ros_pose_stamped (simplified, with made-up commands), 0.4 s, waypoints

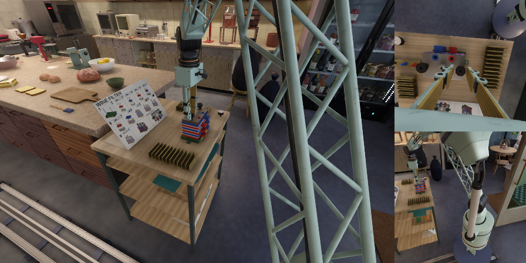R 793 7 1023, 1 0 -100, -73 68 -1, 42. Base. Head -16 37. Camera 64 186 1465, 77 -23 -60, -28 -96 0
pose: {position: {x: 0.7933, y: 0.0074, z: 1.0227}, orientation: {x: -0.400, y: 0.916, z: -0.002, w: 0.002}}
gripper: {position: 0.0424}
base: {forward: 0.0000, left: 0.0000, turn_left: 0.000}
head: {pan: -0.286, tilt: 0.643}

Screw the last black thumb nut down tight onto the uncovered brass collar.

pose: {position: {x: 0.7930, y: 0.0075, z: 1.0232}, orientation: {x: -0.674, y: 0.739, z: -0.001, w: 0.003}}
head: {pan: -0.284, tilt: 0.643}
